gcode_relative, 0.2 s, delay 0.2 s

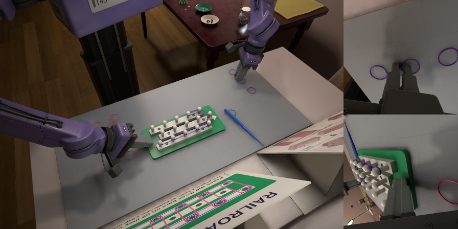R 444 -158 32, 20 76 -62, -15 -60 -78, 0. L 426 296 22, -9 -11 -99, 77 -64 0, 9. Base. Camera 760 -313 612, -48 38 -79, 64 77 -1

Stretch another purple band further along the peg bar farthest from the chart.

T1 G91 G1 X0.0 Y0.0 Z0.0 A0.0 B0.0 C0.0 S0.3
T2 G91 G1 X-0.3 Y0.3 Z0.0 A0.0 B0.0 C0.0 S0.1
